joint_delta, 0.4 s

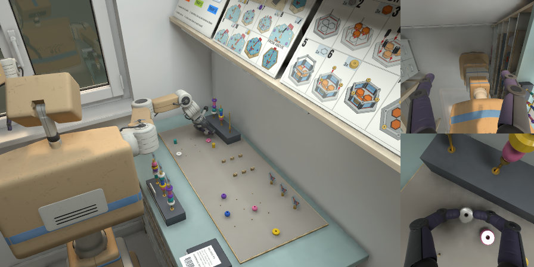R joints 83 9 91 82 61 -23 -22, 384 -692 23, 25 -45 -86, -88 -48 0, 21, tips 0 -21 130, 0 17 130. L joints 157 -8 -143 78 -35 75 -88, 398 97 320, 0 0 -100, 0 -100 0, 126, tips 0 75 146, 0 -74 147. Torso joints 475. Base. Camera -953 -87 1001, 77 -32 -56, -42 -91 -5

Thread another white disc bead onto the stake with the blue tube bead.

R585508427512576585499498t500501499i500498499 L500500500501500500500500 B500500500
